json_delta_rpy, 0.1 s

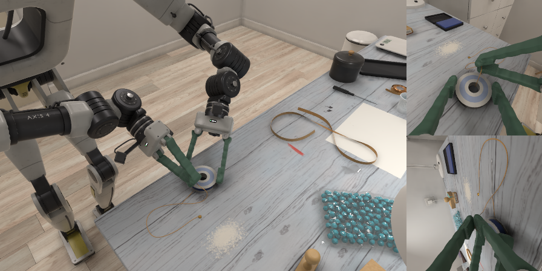R 609 177 53, 87 17 -47, -46 -9 -88, 0. L 594 222 23, 43 -69 -58, -85 -53 0, 75. Camera 961 -105 597, -56 50 -67, 67 74 0

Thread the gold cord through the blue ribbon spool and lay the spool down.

{"right": {"position": {"x": 0.0, "y": 0.1, "z": 0.0}, "grip": 0.13}, "left": {"position": {"x": 0.0, "y": 0.1, "z": 0.0}, "grip": 0.83}}
